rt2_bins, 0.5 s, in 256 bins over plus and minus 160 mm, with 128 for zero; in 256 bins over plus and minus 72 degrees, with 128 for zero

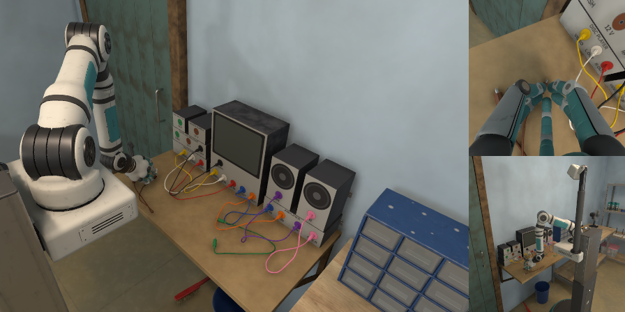R 456 327 48, 68 23 -69, 10 -97 -22, 15, tips 0 -15 147, 15 -5 147, 10 13 147, -10 13 147, -15 -5 147. Base. Camera -96 -623 853, 63 55 -55, 69 -72 7

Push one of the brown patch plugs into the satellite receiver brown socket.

0 140 132 116 128 128 129 230 128 128 128 128 128 128 128 128 128 128 128 128 128 128 128 128 128 128
